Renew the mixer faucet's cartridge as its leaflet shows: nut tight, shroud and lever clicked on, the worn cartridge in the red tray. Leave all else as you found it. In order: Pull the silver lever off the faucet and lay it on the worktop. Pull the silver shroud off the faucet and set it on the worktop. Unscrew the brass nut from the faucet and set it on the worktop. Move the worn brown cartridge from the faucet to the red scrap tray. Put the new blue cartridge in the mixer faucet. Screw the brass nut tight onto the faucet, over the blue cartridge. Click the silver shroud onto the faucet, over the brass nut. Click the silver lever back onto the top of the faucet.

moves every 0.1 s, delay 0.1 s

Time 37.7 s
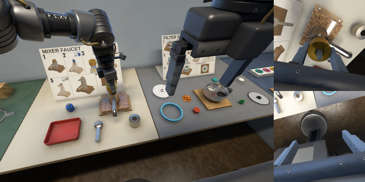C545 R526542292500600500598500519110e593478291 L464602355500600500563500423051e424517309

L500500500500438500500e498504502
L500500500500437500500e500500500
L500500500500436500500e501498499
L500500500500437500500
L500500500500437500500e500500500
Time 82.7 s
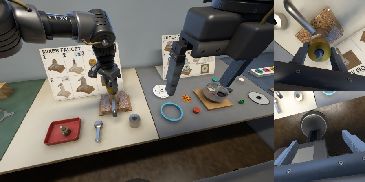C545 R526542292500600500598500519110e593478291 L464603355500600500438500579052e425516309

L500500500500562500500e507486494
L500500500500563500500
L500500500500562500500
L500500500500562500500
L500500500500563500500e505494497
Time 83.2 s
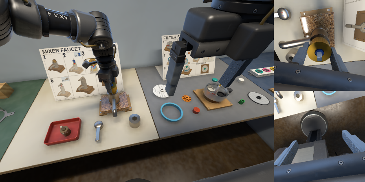C545 R526542292500600500598500519110e593478291 L464603355500600500535500594052e428510306

L500500500500563501500e502498499
L500500500500563501500e501501500
L500500500500563501500e500502501
L500500500500563501500
L500500500500564501500e502499500
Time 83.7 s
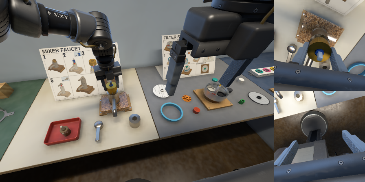C545 R526542292500600500598500519110e593478291 L464603355500600500596500527052e428510306

L500500500500563501500e501500500
L500500500500564501500
L500500500500563500500e503498499
L500500500500563500500e501500500
L500500500500562500500e499502501
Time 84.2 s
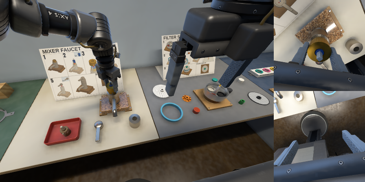C545 R526542292500600500598500519110e593478291 L464603355500600500564500423052e429509305

L500500500500563500500e500501500
L500500500501563500500e500500500
L500500500501564500500e500500500
L500500500501563500500e499501501
L500500500501563500500
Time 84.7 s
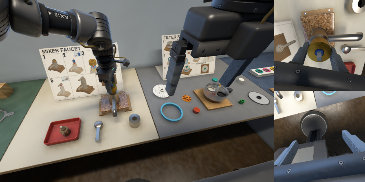C545 R526542292500600500598500519110e593478291 L464603355500600500476500403052e429509305

L500500500501550500510
L500500500501529500500
hold
hold
L500499500500487500500
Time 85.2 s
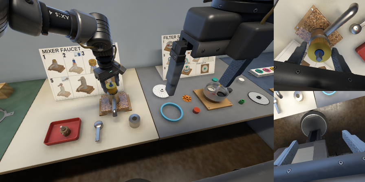C545 R526542292500600500598500519110e593478291 L464603355500600500427500431062e430507304

L500499500500465500500
L500500500500446500500
L500501500500438500500
L500501500500438500500
L500500500500437500500
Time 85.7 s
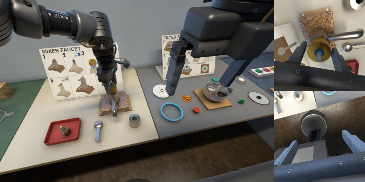C545 R526542292500600500598500519110e593478291 L464603355500600500488500401062e428511306

L500500500500437500500
L500500500500437500500
L500500500500437500500
L500500499500437500500e496507503
L500500500500437500500e499501500
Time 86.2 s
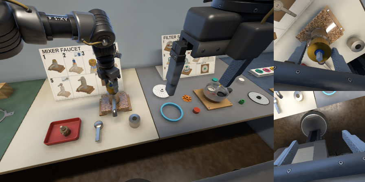C545 R526542292500600500598500519110e593478291 L464603355500600500586500449062e424519310

L500499500500438500500e501497499
L500499500500437500500e499499499
L500500500500437500500e500499500
L500501500500437500500e500501500
L500500500500437500500e501500500
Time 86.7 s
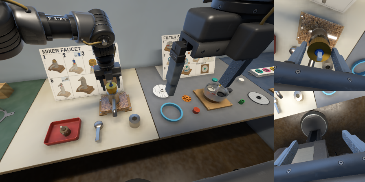C545 R526542292500600500598500519110e593478291 L464603355500600500592500538062e424518310

L500500499500438500500e501498499
L500499499500437500500
L500500499500436500500e500500500
L500500500500437500500e500500500
L499500501500438500500e501499500
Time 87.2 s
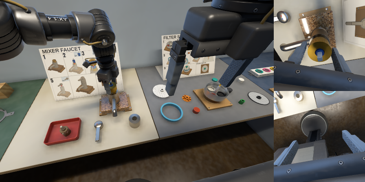C545 R526542292500600500598500519110e593478291 L464603355500600500513500599062e423519310

L500500500500438500500e500500500
L500500500500437500500e500499499
L500499500500437500500e500499499
L500500500500449500500
L500500500500471500500
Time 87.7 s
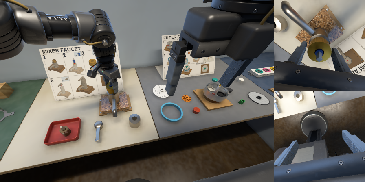C545 R526542292500600500598500519110e593478291 L464603355500600500422500563062e424518310

hold
hold
hold
L500500499500501500479
hold
hold
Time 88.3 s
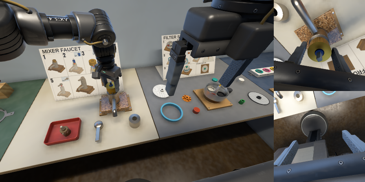C545 R526542292500600500598500519110e593478291 L464603355500600500413500550059e424519310

hold
L500499500500503499500
L500499500500521499500
L500499500500542500500
L500499500500556500500e506486494
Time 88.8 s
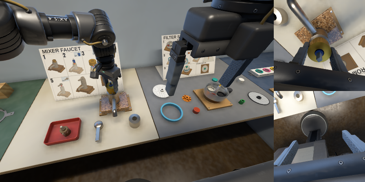C545 R526542292500600500598500519110e593478291 L464603355500600500429500570051e424518309

L500499500500558500500
L500499500500559500500
L500499500500558500500
L500499500500559500500e509486494
L500499500500559500500
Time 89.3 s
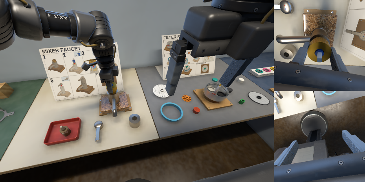C545 R526542292500600500598500519110e593478291 L464603355500600500518500598051e427511307

L500499500500559500500e507491496
L500499500500559501500e502498499
L500499500500559501500
L500499500500559501500e502500500
L500499500500559501500e501501500
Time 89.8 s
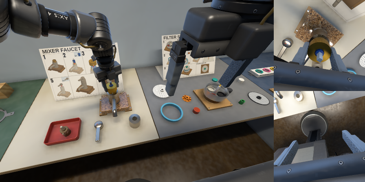C545 R526542292500600500598500519110e593478291 L464603355500600500587500549051e428509306

L500499500500559501500e500502501
L500499500500559501500
L500499500500558501500e502499499
L500499500501559501500e500500500
L500499500501558500500
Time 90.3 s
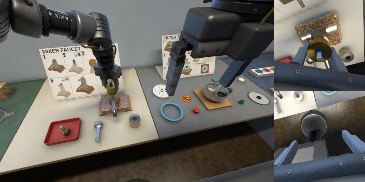C545 R526542292500600500598500519110e593478291 L464603355500600500590499456051e429509306

L500499500501551500500e502498499
L500500500501543500500e501500500
L500500500501538500500e498502501
L500500500501537500500e499500501
L500500500501537500500
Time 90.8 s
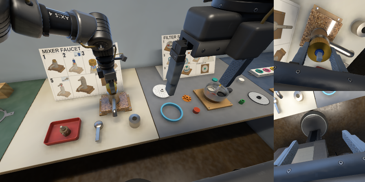C545 R526542292500600500598500519110e593478291 L464603355500600499533499406051e429509306

L500500500501537500500e499500500
L500500500501537500500
L500500500501537500500e499501500
L500500500501538500500
L500500500501537500500e500498499
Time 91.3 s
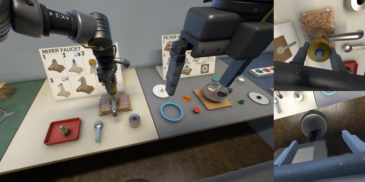C545 R526542292500600500598500519110e593478291 L464603355500600500476500403051e429509305

L500500500500489500500e500500500
hold
hold
hold
hold
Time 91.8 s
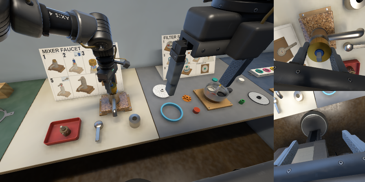C545 R526542292500600500598500519110e593478291 L464603355500600500477500403051e429509305

L500500500499496500516
hold
hold
hold
L500493500
L500481499
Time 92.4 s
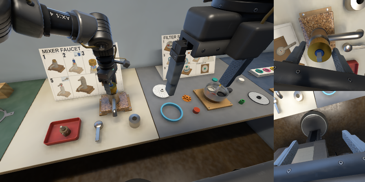C545 R526542292500600500598500519110e593478291 L464603355500600499480499402067e429509306

L501468499501499500515
L501459498
L507465492500496500500
L518480482500492500500
L527501473499487500500
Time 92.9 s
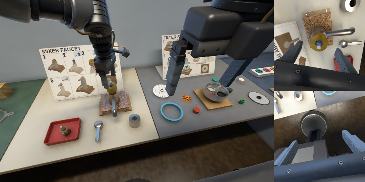C545 R526542292500600500598500519110e593478291 L465590354500600500482500402082e430502301

L531515469500483500500
L531522469500481500500
L529525470500480500500
L527525472500480500500
L526527472500479500500
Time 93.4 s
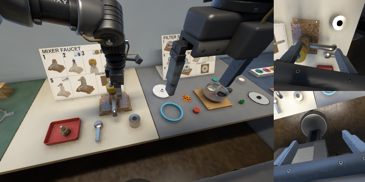C545 R526542292500600500598500519110e593478291 L480597339500600500512500401082e433505303

L527530473500480499500
L527535473499480499500
L523537477499483500500
L515535484500487500500
L508526491500492500500
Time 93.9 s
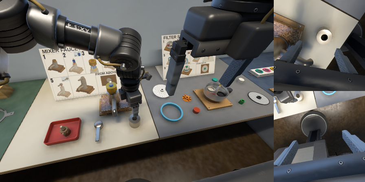C545 R526542292500600500598500519110e593478291 L492612327500600499543499410082e439517309

L503513496
hold
hold
L500500500
L500502500
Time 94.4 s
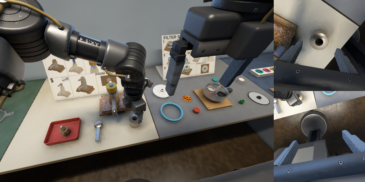C545 R526542292500600500598500519110e593478291 L493617325500600499547499412082e440520310

L500510500501500500500
L499519500
L499531500
L499538501e506525508
L500536500e506524507
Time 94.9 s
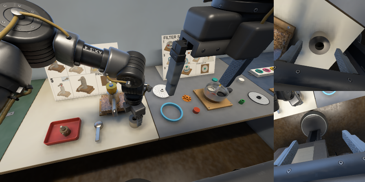C545 R526542292500600500598500519110e593478291 L493628325500600500547500412082e441527313

L501527500e505519505
L500515500e501511503
Le500504501
hold
hold
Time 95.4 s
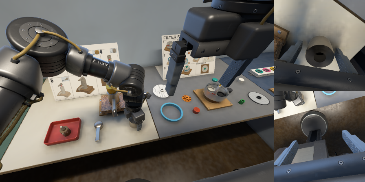C545 R526542292500600500598500520110e593478291 L493635325500600500547500412082e442532314

hold
L500500500500500500465
hold
hold
hold
hold
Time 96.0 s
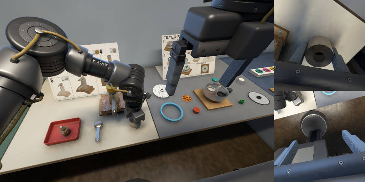C545 R526542292500600500598500519110e593478291 L493635325500600500547500412057e442532314

hold
L500493499
L500482500
L498467502
L495455505
L490448510
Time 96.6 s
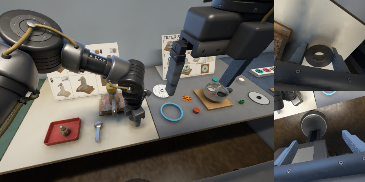C545 R526542292500600500598500519110e593478291 L493627326500600500547500412057e440524312

L485446515
L481448519
L477450523
L475454526e486470484
L472456528
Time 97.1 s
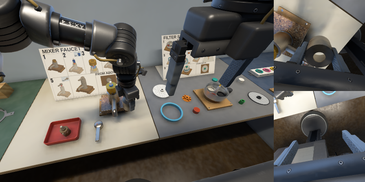C545 R526542292500600500598500519110e593478291 L484602334500600500547500412057e432509305

L470459530
L468461532
L468468532
L469478532
L475494525
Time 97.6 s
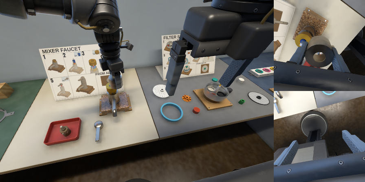C545 R526542292500600500598500519110e593478291 L470584349500600500547500412057e430501300

L484511516
L493517508
L497512503
hold
hold
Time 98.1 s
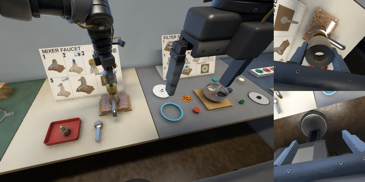C545 R526542292500600500598500519110e593478291 L464587355500600500547500412057e429504302

hold
L500505500
L500513500
L500520500
L500523500
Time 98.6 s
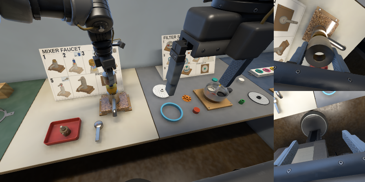C545 R526542292500600500598500519110e593478291 L464589355500600500547500412057e428505303

L500523500
L500521499
L500520499
L500519500
L500520500
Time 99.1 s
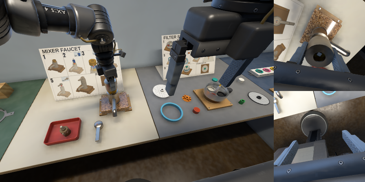C545 R526542292500600500598500519110e593478291 L464600355500600500547500412057e427511306

L500519500
L500519500
L500518500
L501519500
L500518500
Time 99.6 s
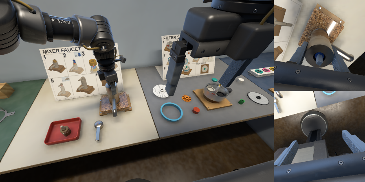C544 R526542292500600500598500519110e593478292 L464606356500600500547500412057e426515310

L500511500
L500504500
L500502500
hold
hold
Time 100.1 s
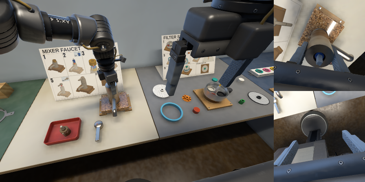C545 R526542292500600500598500519110e593478291 L464605355500600500547500412057e426515308

hold
hold
L501501500
L501500500500500500516
hold
hold
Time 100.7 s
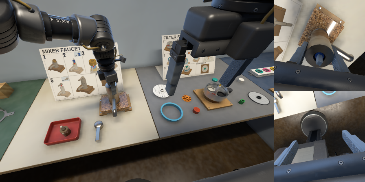C545 R526542292500600500598500519110e593478291 L464606355500600500547500412061e426515308

hold
L500497500
L499487500
L499474500500500500493
L500460499
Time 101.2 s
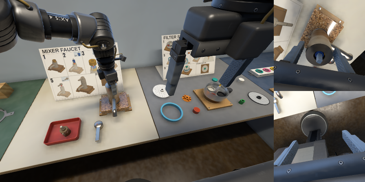C545 R526542292500600500598500519110e593478291 L464601355500600500547500412073e426512307

L499455497500498500500
L495467487500494500500
L489488476500489500500
L483513465500482500500
L479529460500475500500e455510499
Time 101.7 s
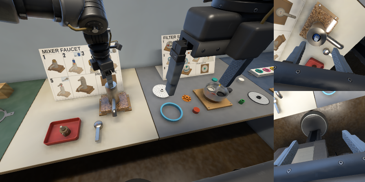C545 R526542292500600500598500519110e593478291 L461589349500600501556501417066e423504302

L479539457499470499500e455518501
L480541457499468499500
L481543459499469500500
L482541462500472500500
L485537467500479500500
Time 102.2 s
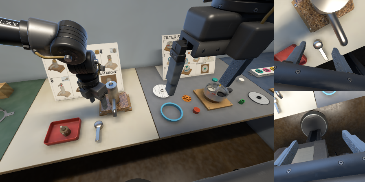C545 R526542292500600500598500519110e593478291 L451610328500600500590500456066e400515303

L489528475500486500500
L494516486499493500500
L498506494
L500501499
L500500500500500500500
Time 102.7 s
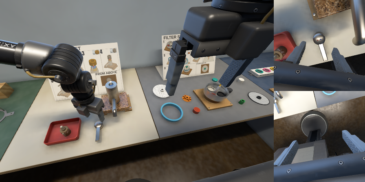C545 R526542292500600500598500519110e593478291 L448617321500600500595500468066e396521304

hold
L499505500
L500514500
L500526500
L500535501
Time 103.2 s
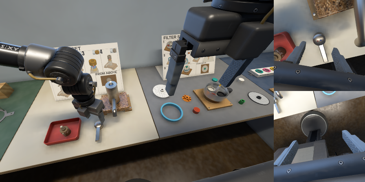C545 R526542292500600500598500519110e593478291 L448622321500600500595500468066e396524305

L500537500e504524510
L500532500e504520508
L500520500e503514505
L500510500
hold
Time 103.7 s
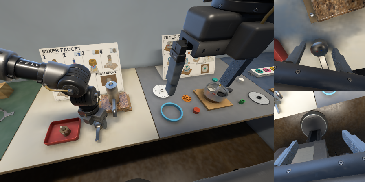C545 R526542292500600500598500519110e593478291 L448635321500600500595500468066e397533309

hold
hold
L500499500500500500465
hold
hold
hold
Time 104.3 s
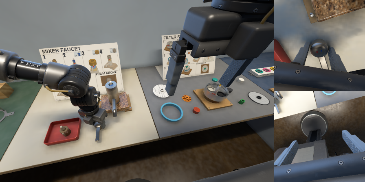C545 R526542292500600500598500519110e593478291 L448635321500600500595500468042e397533309

hold
hold
L500494500
L500483500
L501469502
L503455505
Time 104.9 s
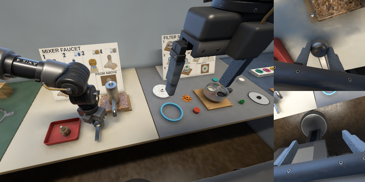C545 R526542292500600500598500519110e593478291 L448631321500600500595500468041e397531308

L506448510
L509445517
L511447522e515464489
L512450526
L514452530
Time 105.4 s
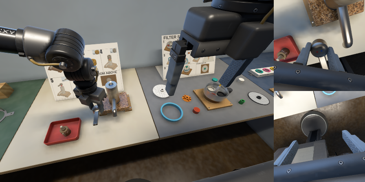C545 R526542292500600500598500519110e593478291 L452605329500600500595500468041e401512302

L516455533
L517458536
L518461538
L518467538
L518477537
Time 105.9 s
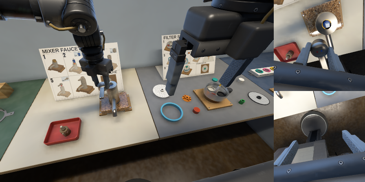C545 R526542292500600500598500519110e593478291 L460585347500600500595500468041e418504301

L514494529
L508510519
L503517509
hold
hold
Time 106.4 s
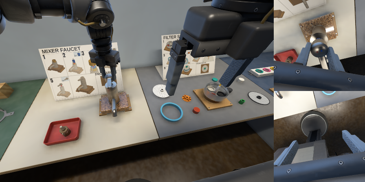C545 R526542292500600500598500519110e593478291 L464587355500600500595500468041e427507304

hold
L501500499
hold
hold
hold
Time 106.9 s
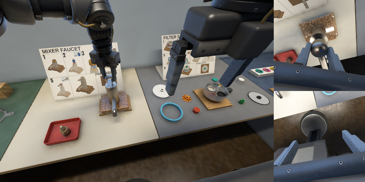C545 R526542292500600500598500519110e593478291 L464587355500600500595500468041e427507304

hold
hold
L500505500
L500510500
L499515500
L499515500
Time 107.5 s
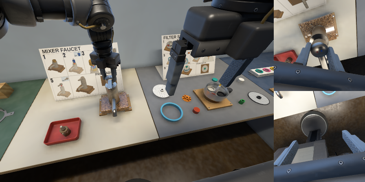C545 R526542292500600500598500519110e593478291 L464589355500600500595500468041e427508305

L500515499
L500514499
L500517499
L500522500
L500522500
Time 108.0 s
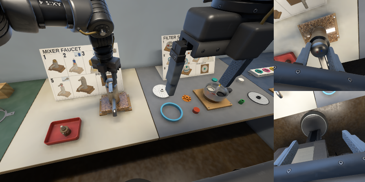C544 R526542292500600500598500519110e593478292 L464594356500600502595500468041e425511307

L500521500
L500513500
L500505500
L500503500
hold
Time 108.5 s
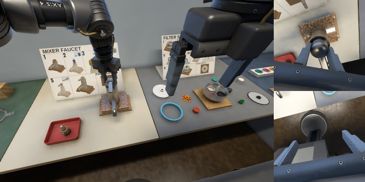C545 R526542292500600500598500519110e593478291 L464594355500600501595500468041e425511307

hold
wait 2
L500501500
L500501500499499500516
hold
hold
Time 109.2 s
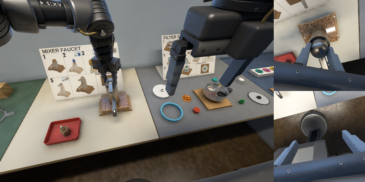C545 R526542292500600500598500519110e593478291 L464594355500600501595500468041e426511306

L500500500
L500498500500500500500
L500490499
L500482499500500500523
L500474498
